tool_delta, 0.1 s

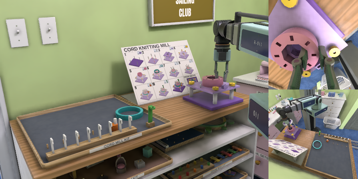R 388 306 1164, 0 100 0, 96 0 -27, 23. Base. Camera 421, -1 28 96, 100 5 0

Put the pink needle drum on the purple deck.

R500500501500500500513 B500500500
